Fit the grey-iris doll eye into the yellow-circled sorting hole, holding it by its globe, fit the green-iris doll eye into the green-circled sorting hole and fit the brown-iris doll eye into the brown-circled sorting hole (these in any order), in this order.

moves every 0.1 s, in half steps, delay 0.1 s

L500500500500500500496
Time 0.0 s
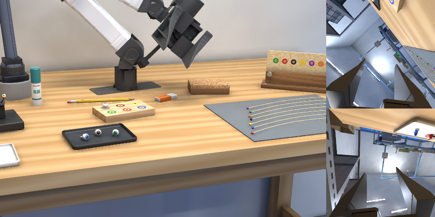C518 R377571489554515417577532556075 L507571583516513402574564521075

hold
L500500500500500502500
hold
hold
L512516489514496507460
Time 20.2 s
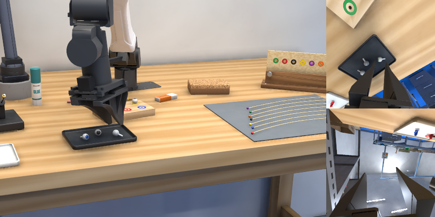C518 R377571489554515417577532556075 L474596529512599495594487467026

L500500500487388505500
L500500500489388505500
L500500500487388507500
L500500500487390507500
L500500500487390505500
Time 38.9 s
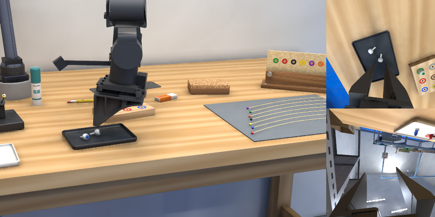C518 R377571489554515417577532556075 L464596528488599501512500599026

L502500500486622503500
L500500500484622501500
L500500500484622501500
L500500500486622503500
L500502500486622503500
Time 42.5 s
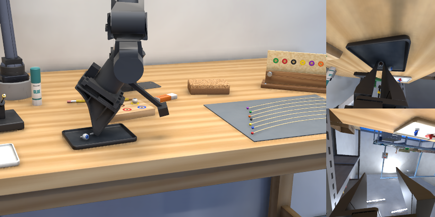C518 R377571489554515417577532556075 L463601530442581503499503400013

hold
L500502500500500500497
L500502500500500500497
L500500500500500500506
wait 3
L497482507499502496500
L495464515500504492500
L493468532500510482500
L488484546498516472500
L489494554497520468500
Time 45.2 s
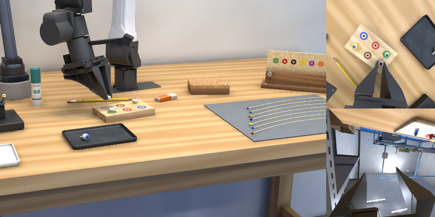C518 R377571489554515417577532556075 L467592566526595484450499413013

L526492523476518473500
L525496521476518475500
L520510516481512480500
L515522511487508487500
L508520507
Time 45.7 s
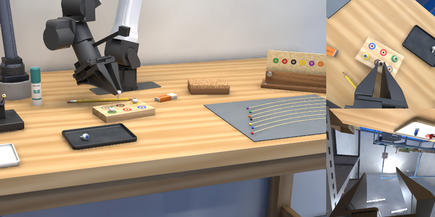C518 R377571489554515417577532556075 L473591571542583463438497422013

hold
L502502500
hold
hold
L497500497
L495500497
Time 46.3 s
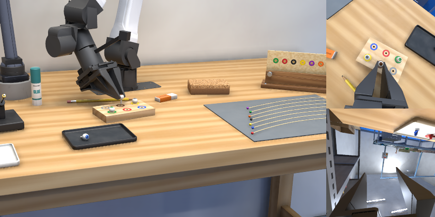C518 R377571489554515417577532556075 L474594572543581460437496423013

L495500497
hold
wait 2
L500500498
L500502500
L500504500
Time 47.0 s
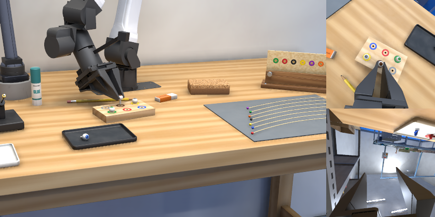C518 R377571489554515417577532556075 L473594572543581460436496423013

L502506500
L500506500
L500506500
hold
hold
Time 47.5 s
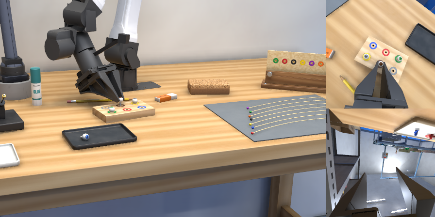C518 R377571489554515417577532556075 L474596572543581460437496423013

hold
L500504500
L502508500
L502510500
L500508498
L500506498
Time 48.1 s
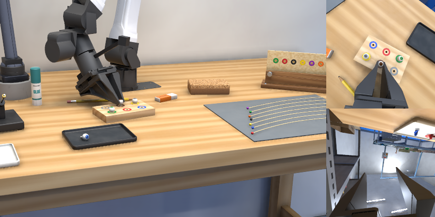C518 R377571489554515417577532556075 L474597572543581460437496423013

hold
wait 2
L498504500
L496506501
hold
L498506502502500502511
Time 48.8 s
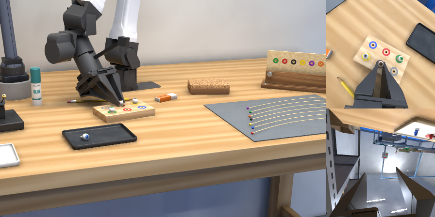C518 R377571489554515417577532556075 L474597572544580459437496423013

hold
hold
L494506501
hold
L496506501
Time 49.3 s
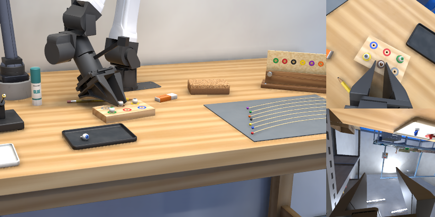C518 R377571489554515417577532556075 L474597572545580459437496423024

hold
hold
hold
hold
hold
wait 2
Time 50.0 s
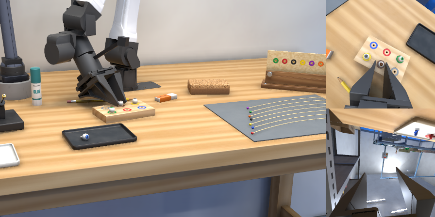C518 R377571489554515417577532556075 L474597572545580460437496423024

hold
hold
L492484502501502504503
L487460505501502504517
L477438517
L468426532503500503509
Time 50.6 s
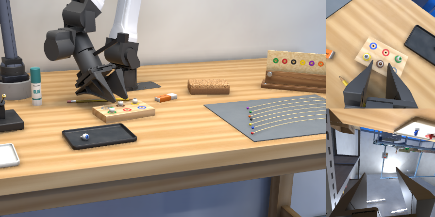C518 R377571489554515417577532556075 L473594572544580459436496423041

L469430536
L473442528
L485466518
L493486508500498500500
hold
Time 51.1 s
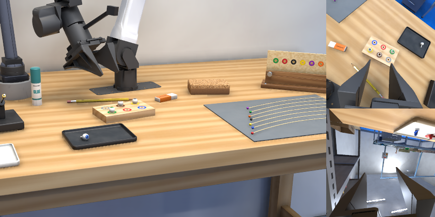C518 R377571489554515417577532556075 L467580578543581460436496423050

hold
hold
hold
hold
hold
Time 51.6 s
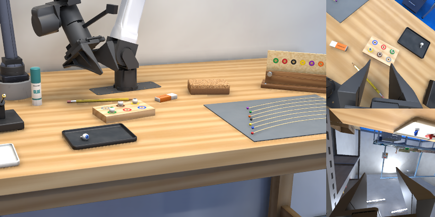C518 R377571489554515417577532556075 L467579578543581460436496423050

hold
hold
hold
hold
hold
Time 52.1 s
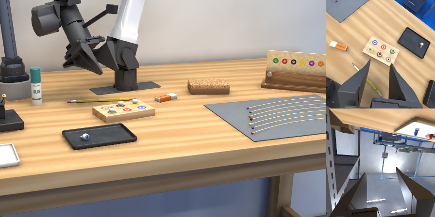C518 R377571489554515417577532556075 L467579578543581460436496423050

done
